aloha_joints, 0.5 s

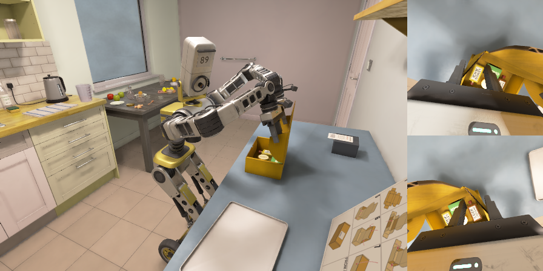R joints 114 29 -86 92 -91 98 -107, 503 -119 1047, 38 -8 -92, -19 -98 0, 43. L joints 134 23 -113 91 108 -81 73, 500 104 1048, 37 8 -92, 22 -98 0, 43. Torso joints 299. Base. Camera 584 -982 1434, -40 82 -42, 90 43 -2
[2.331, 0.410, -1.970, 1.587, 1.881, -1.413, 1.281, 0.39, 1.987, 0.508, -1.507, 1.608, -1.580, 1.715, -1.871, 0.39, 0.299, 0.000, 0.000, 0.000]

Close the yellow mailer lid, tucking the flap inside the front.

[2.330, 0.534, -1.964, 1.653, 1.873, -1.363, 1.040, 0.69, 1.964, 0.621, -1.474, 1.653, -1.561, 1.669, -2.121, 0.69, 0.299, 0.000, 0.000, 0.000]
